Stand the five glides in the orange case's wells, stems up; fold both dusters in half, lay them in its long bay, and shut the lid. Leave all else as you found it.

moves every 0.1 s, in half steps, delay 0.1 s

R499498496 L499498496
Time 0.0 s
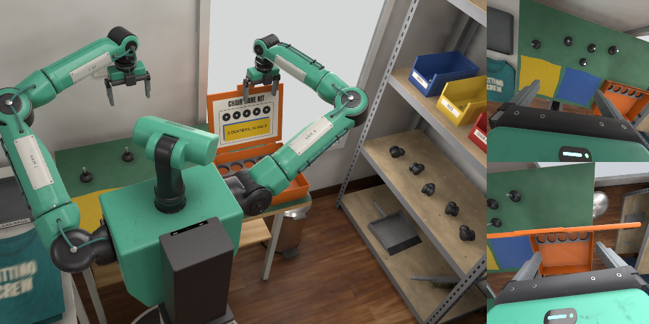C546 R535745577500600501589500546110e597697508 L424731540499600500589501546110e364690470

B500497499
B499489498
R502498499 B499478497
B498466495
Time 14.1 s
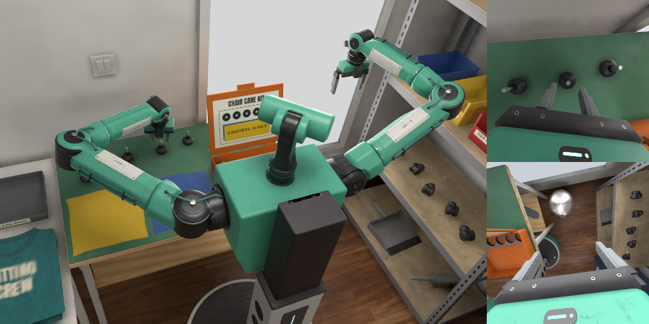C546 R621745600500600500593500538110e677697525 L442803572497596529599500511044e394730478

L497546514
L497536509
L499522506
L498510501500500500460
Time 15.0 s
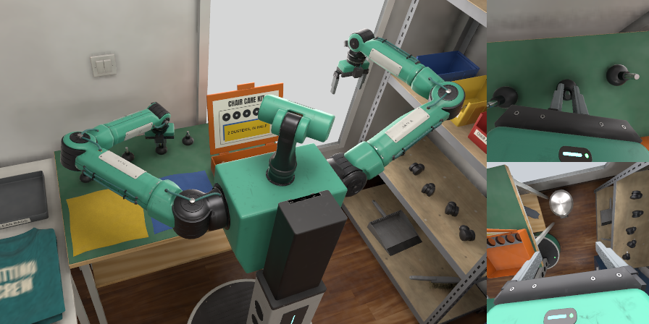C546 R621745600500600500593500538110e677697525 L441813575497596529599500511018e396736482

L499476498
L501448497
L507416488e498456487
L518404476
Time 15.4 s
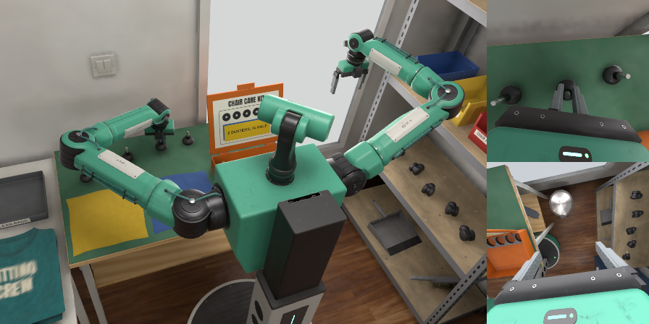C546 R620745600500600500593500538110e677697525 L441807575497596529599500511017e396734481

L538412455
L557438435
L570468421
L576486415
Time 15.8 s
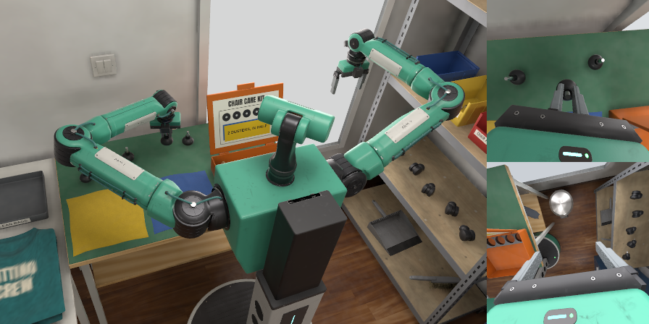C546 R621745600500600500593500538110e677697525 L450791565497595530599500511017e395725477

L576494413e501486497
L579496413e507484507
L585498419500502500500e515484522
L593498430e525486541
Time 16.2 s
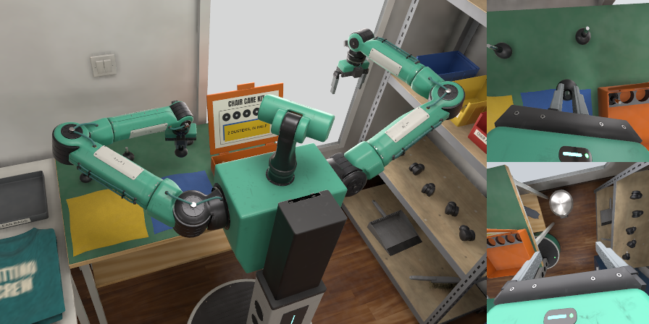C546 R621745600500600500593500538110e677697525 L467790548496596529599500511017e395722476

L603496452500504500500e539484565
L610498474499506498500e557484585
L613500499499508498500e572486596
L612498519499510498500e579490596
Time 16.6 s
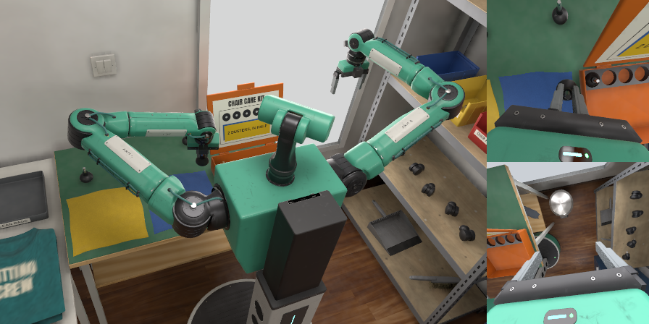C546 R621745600500600500593500538110e677697525 L488790540497596529600501508017e403718488

L611498532501510497500e585492590
L607498537502510499500e590500584
L608498538502510499500e593502577
L608496538502512499500
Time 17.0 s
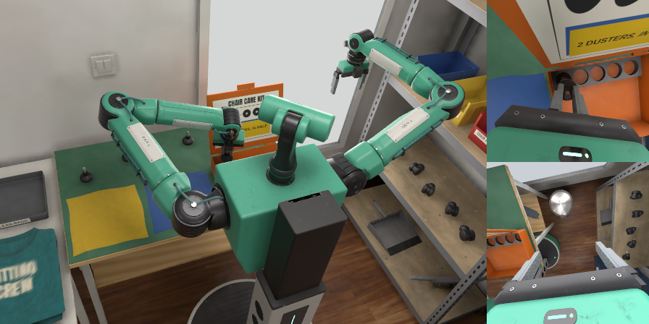C546 R621745600500600500593500538110e677697525 L511790547499596529600501501017e421716507

L607498537502512499500
L608498538502510499500
L606498539501510497500
L606498539499510498500
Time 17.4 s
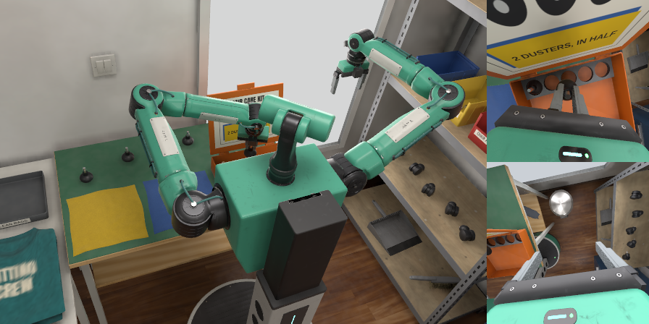C546 R621745600500600500593500538110e677697525 L534790556501596529600501493017e441717521

L603500539500510500500
L599506537502510499500
L577528532502508499500
L551552529502506499500
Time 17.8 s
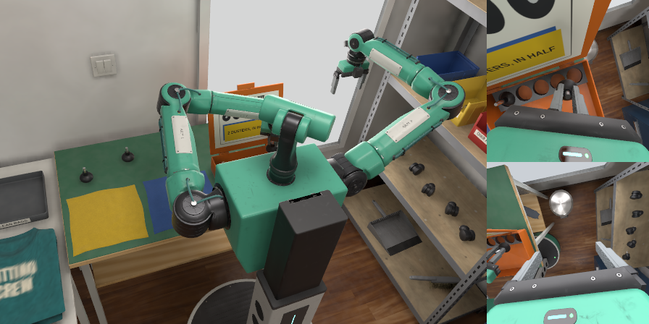C546 R621745600500600500593500538110e677697525 L556791564504596529599500486017e461720529

L522560522
L502552513
L494534506
L496518501
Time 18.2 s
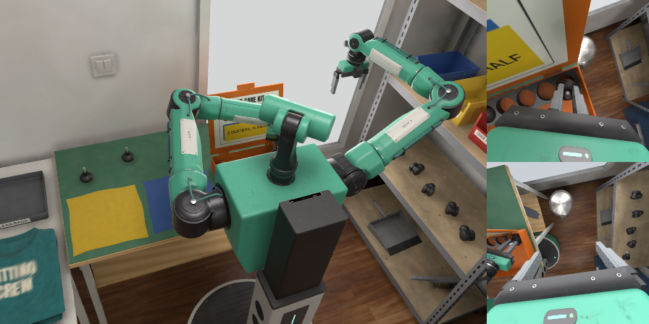C546 R621745600500600500593500538110e677697525 L560803568505596529599500484017e469727532

L498508497
hold
L498500497
hold
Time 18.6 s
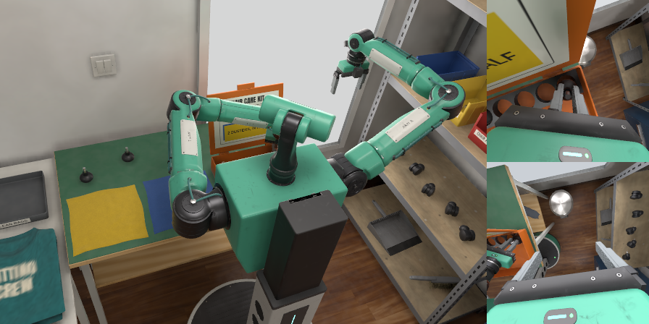C546 R621745600500600500593500538110e677697525 L560805568505596529599500484017e469729532

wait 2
L501510504
L501522509
L502528506
L500524500
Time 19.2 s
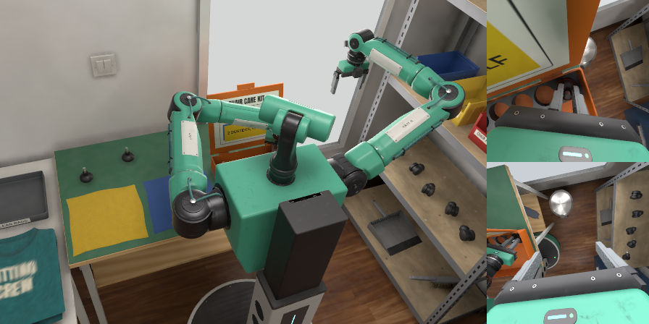C546 R621745600500600500593500538110e677697525 L560808570505596529599500484017e469731533

L498518497
L498508497
L499504498
L499502498500500500510
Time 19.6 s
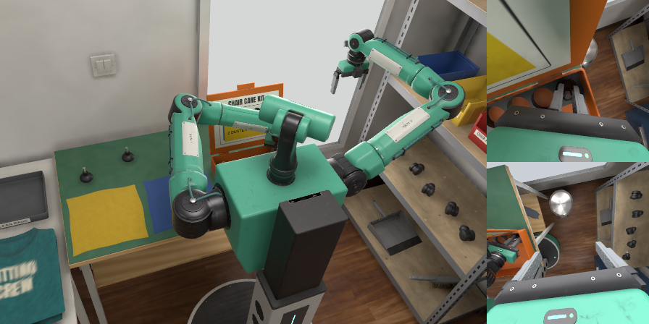C546 R621745600500600500593500538110e677697525 L560812570505596529599500484017e470733533

hold
hold
hold
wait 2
L501472494
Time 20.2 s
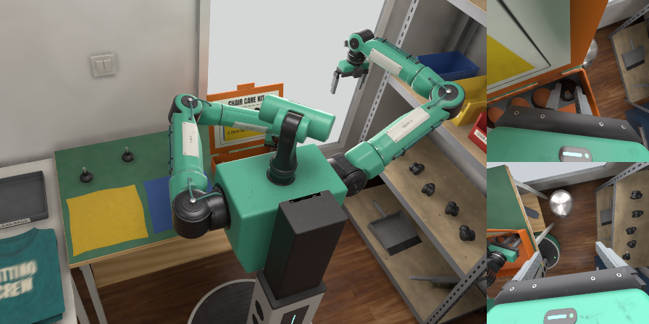C546 R621745600500600500593500538110e677697525 L560812570505596529599500484027e470733533

L501444490
L493416483
L480408477500498500503
L447426468500494500500
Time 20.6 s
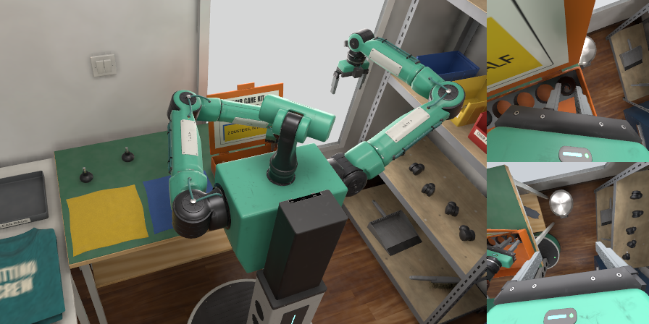C546 R621745600500600500593500538110e677697525 L560802569505596529599500484027e468728532

L416458460500490500505
L396482457500488500500e407474469
L392492457500490500508
L391498456500490500500
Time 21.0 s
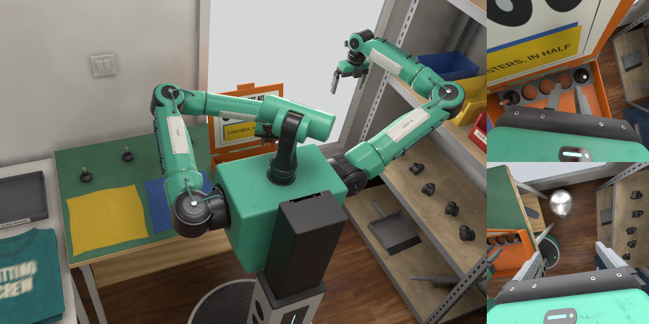C546 R621745600500600500593500538110e677697525 L545792561503595530600500490027e454720527

L388500455500488500507
L388502455498488501500
L389502457498488501500
L391500456499488503500e412496437
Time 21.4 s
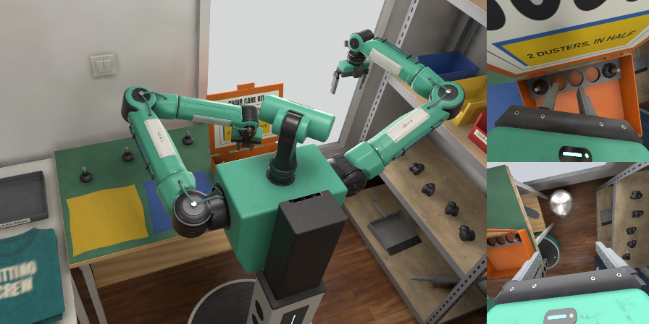C546 R621745600500600500593500538110e677697525 L522791552501595530600499498038e433718517

L389500457499488503504e413494428
L389500461500490500500e411500418
L387500468500492500500e410508409
L383500477498492501500e417512406
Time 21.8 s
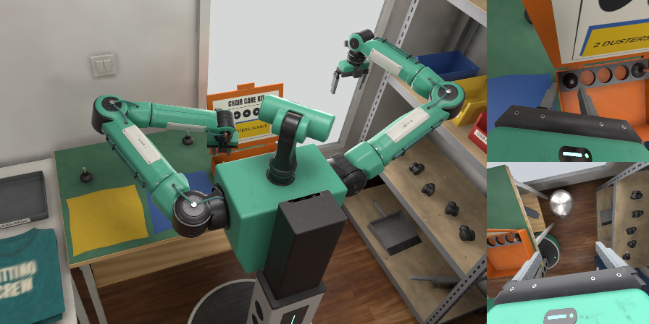C546 R621745600500600500593500538110e677697525 L500791544499595530600500506042e414717501

L383498487498494501500e424516402
L385500501500496500500e434518402
L386498509e449520409
L386498517499498503500e457518418
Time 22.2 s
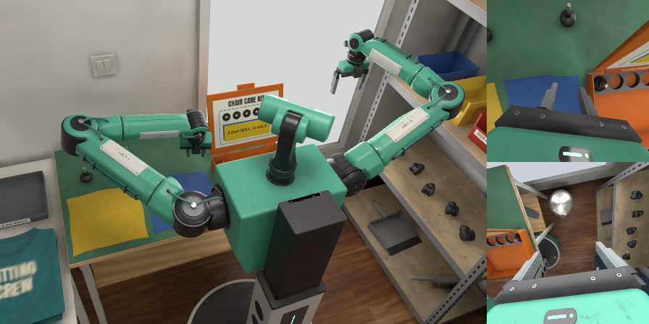C546 R621745600500600500593500538110e677697525 L476792542498596529600499510042e398720480

L385498519e463518424
L386500521e471518432
L387500523e476518439
L387500523e481518447
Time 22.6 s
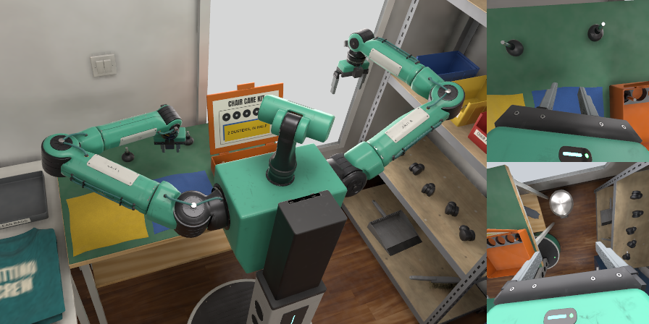C546 R621745600500600500593500538110e677697525 L452791546497596529599500510042e390724463

L386498521e487516456
L386498521e489510459
L389500522
L396510524
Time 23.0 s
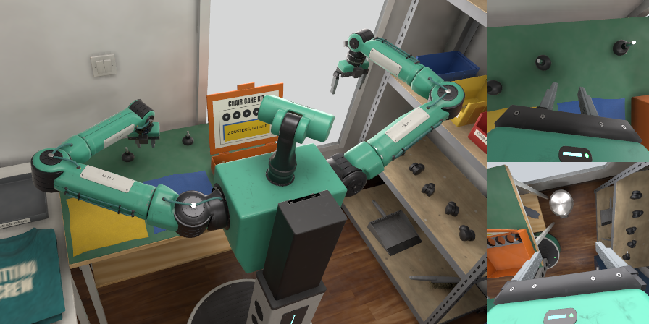C546 R620745600500600500593500538110e677697525 L429792551497596529599500510042e387727453

L409524525
L438536522
L472540516
L493530512
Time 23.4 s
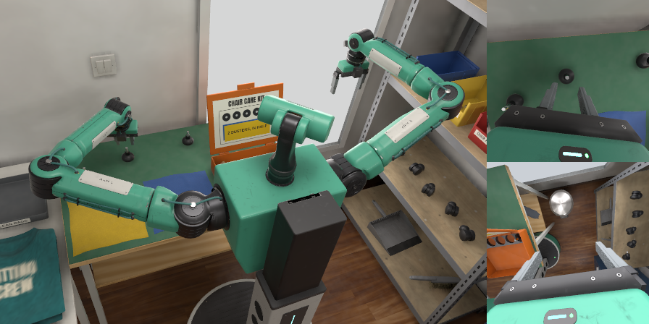C546 R620745600500600500593500538110e677697525 L410796556497596529599500510042e386731451

L501516504
L501508502
hold
hold
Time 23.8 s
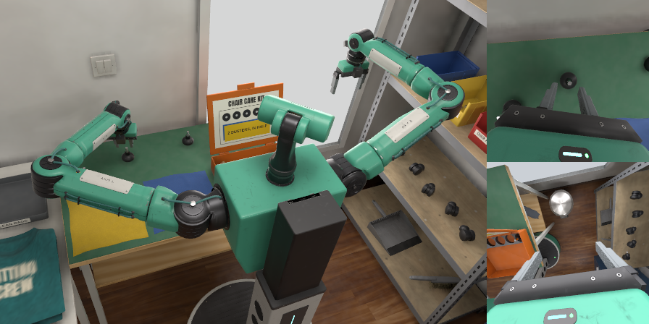C546 R620745600500600500593500538110e677697525 L409801558497596529599500510042e386732453

hold
L501514502
L502528506
L501538509
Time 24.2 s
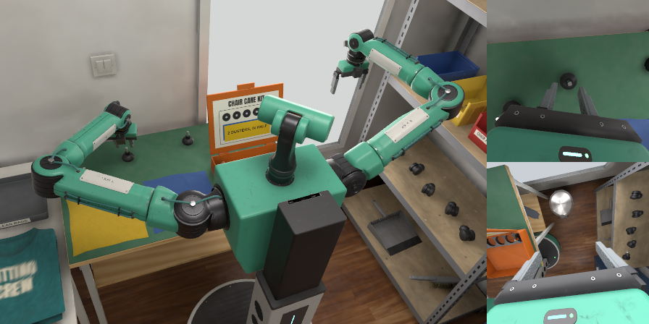C546 R620745599500600500593500538110e677697525 L409802558496596529599500510042e386733453

L501538512e503506519
L501536509
L501528509
L501520504
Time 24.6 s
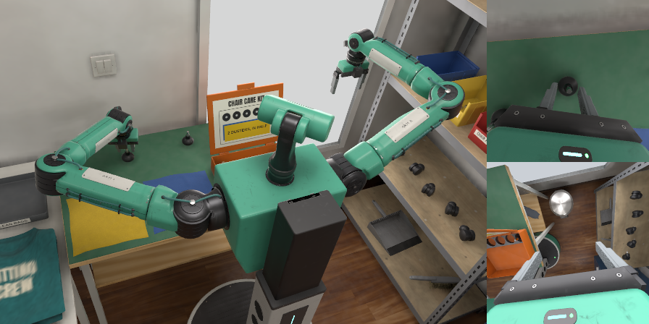C546 R620745600500600500593500538110e677697525 L409810561496596529599500510042e386735457

L500510500502500499460
L499504498502500499460
L499500498500500500464
hold
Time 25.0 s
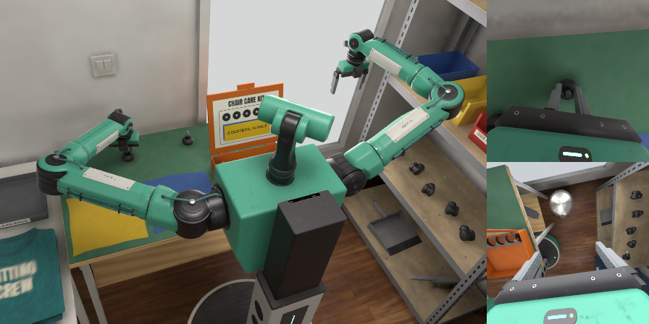C546 R620745600500600500593500538110e677697525 L409814562497595530599500510019e387736458

L500500500
hold
hold
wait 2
L499476498
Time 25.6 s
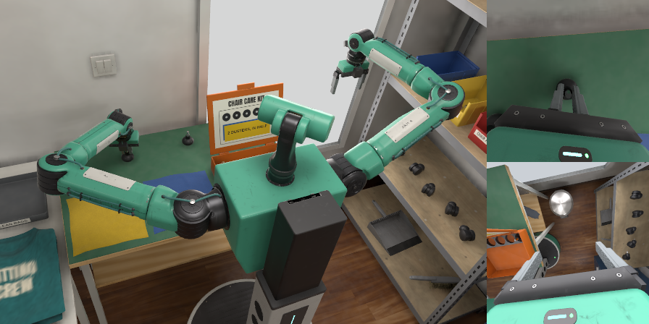C546 R620745600500600500593500538110e677697525 L409814562497596529599500510017e387736458

L501448497
L510418493
L524406489
L549414479e503464493
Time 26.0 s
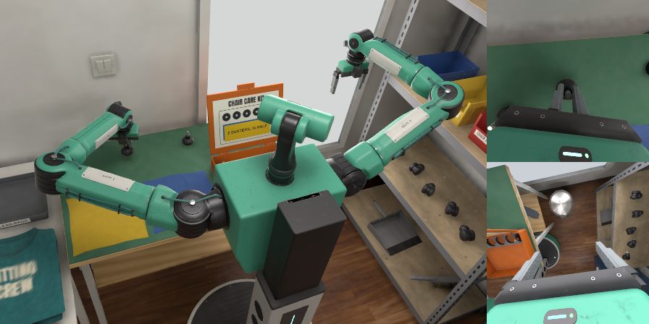C546 R620745600500600500593500538110e677697525 L411802561497595530599500510017e387733457

L576436470
L595464462
L603484460
L605494458
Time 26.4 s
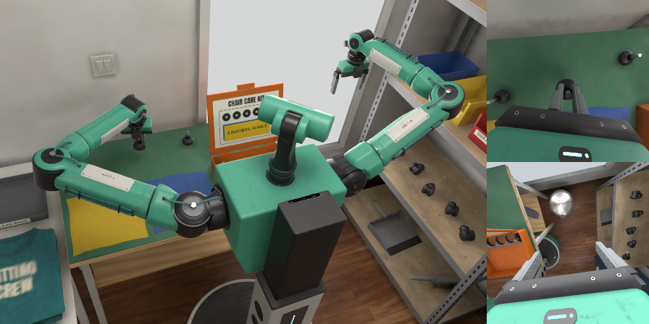C546 R621745600500600500593500538110e677697525 L427791555496595530599501511017e387727455

L605496458e509486528
L606496457e515478536
L605496458
L606498457
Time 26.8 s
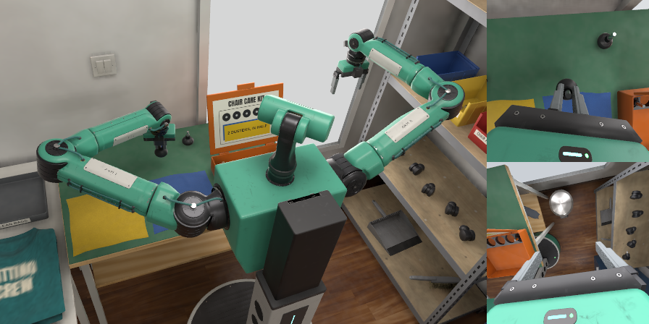C546 R620745600500600500593500538110e677697525 L449790547496595529599501511017e389724460

L606496460
L606496467
L608496478
L611498490e556476597
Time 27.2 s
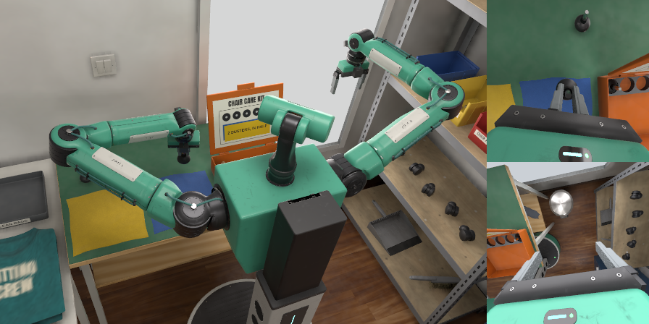C546 R620745600500600500593500538110e677697525 L471789540496596529599500511017e394720472

L612498502e569476603
L611496514e579482603
L608498524e582490597
L606498532e589496592
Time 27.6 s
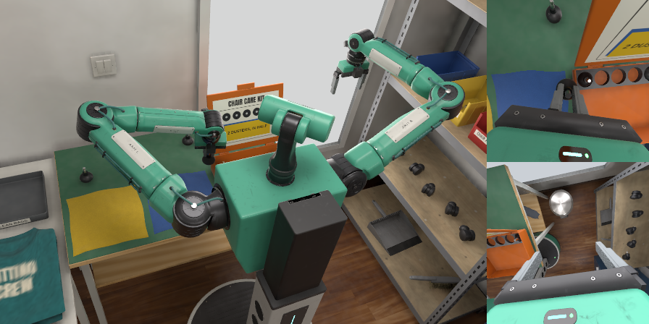C546 R621745600500600500593500538110e677697525 L494789542496596529599501511017e408716494

L603498534e589498582
L604498536e595498576
L604498536e596500568
L604496536e596504561
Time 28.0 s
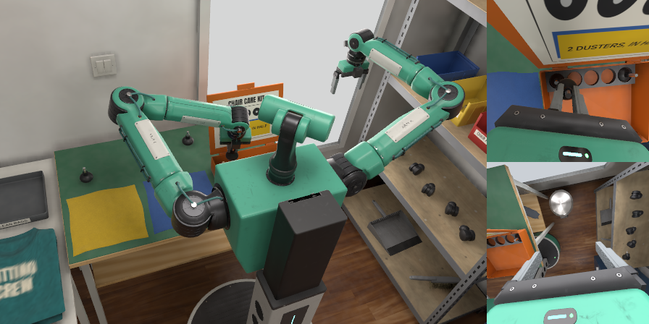C546 R621745600500600500593500538110e677697525 L516790550496596529599501511017e427714512

L604498536e596508553
L601500536e596510546
L597508536501500497500e594514540
L574530535e573530533
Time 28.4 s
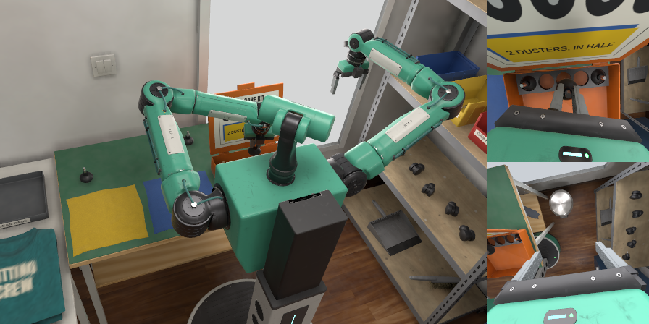C546 R621745600500600500593500538110e677697525 L538790558496596529599501511017e448715524

L546552529e551542526
L519558518e528540517
L501550509e511530509
L495534503
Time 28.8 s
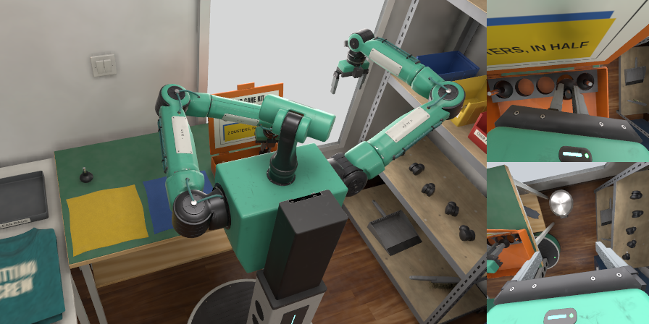C546 R621745600500600500593500538110e677697525 L547800564497596529599500511017e460722529

L497518499
L499508498
L498504497
hold
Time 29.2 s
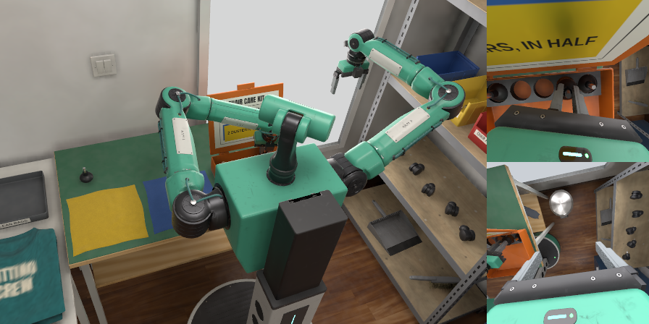C546 R621745600500600500593500538110e677697525 L546804564497596529599500511017e460725530

hold
hold
L499512498
L497526499
L499530498
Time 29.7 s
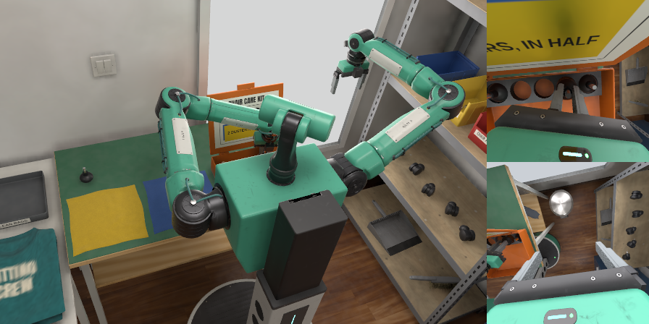C546 R621745600500600500593500538110e677697525 L546805564497596529599500511017e460725530

L499526498
L499516498
L498510497
L498504497
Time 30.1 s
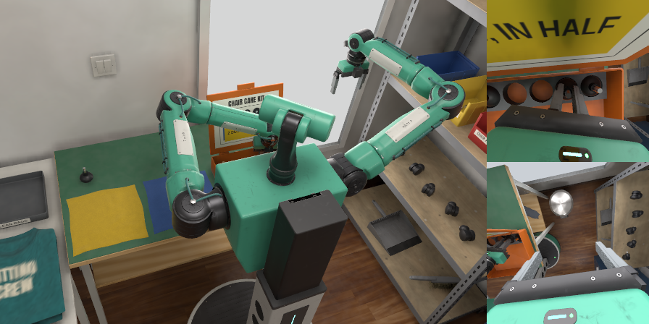C546 R621745600500600500593500538110e677697525 L546811564497596529599500510017e461729531

L498502497500500500510
hold
hold
L499498498
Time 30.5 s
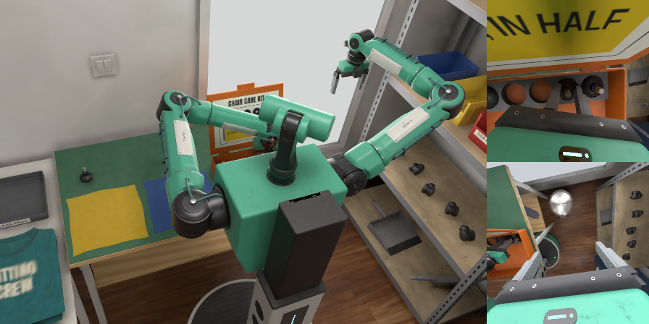C546 R621745600500600500593500538110e677697525 L546812564497596529599500510027e461729531

hold
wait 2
L501474494
L501448490
L495420486
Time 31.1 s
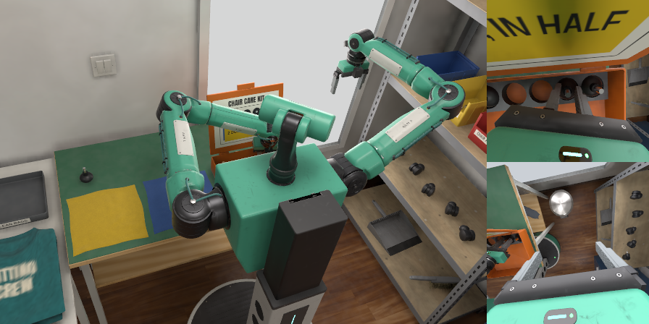C546 R621745600500600500593500538110e677697525 L546811564497596529599500510027e461728531

L483410482500502500503
L451424480500504500500
L417454477500506500504
L396478474500506500500
